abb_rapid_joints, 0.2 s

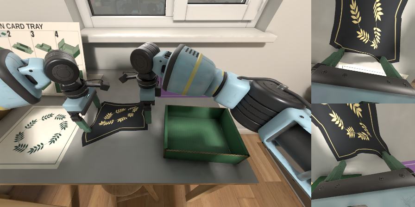R joints 120 3 -78 72 83 -101 -23, 555 26 797, -6 0 -100, 100 1 -6, 108. L joints 128 49 -90 106 91 -90 -33, 523 241 793, 0 -1 -100, -100 -1 0, 107. Torso joints 253. Base. Head 0 46. Camera 239 -1 1155, 70 0 -72, 0 -100 0
T_ROB_R: MoveAbsJ [119.9,3.2,-77.5,71.6,83.3,-100.9,-23.1], vmax, fine, tool0;
T_ROB_R: g_MoveTo 107.5;
T_ROB_L: MoveAbsJ [127.6,49.1,-89.9,105.8,91.4,-90.5,-32.7], vmax, fine, tool0;
T_ROB_L: g_MoveTo 106.9;
Set_torso [253.3];
Set_base [0.0,0.0,0.0];
Set_head [-0.1,45.8];

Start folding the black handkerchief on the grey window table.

T_ROB_R: MoveAbsJ [119.6,2.8,-77.7,70.2,83.8,-101.3,-23.7], vmax, fine, tool0;
T_ROB_R: g_MoveTo 107.9;
T_ROB_L: MoveAbsJ [127.2,49.8,-90.2,107.1,90.8,-90.2,-32.3], vmax, fine, tool0;
T_ROB_L: g_MoveTo 107.7;
Set_base [-0.2,-0.1,0.0];
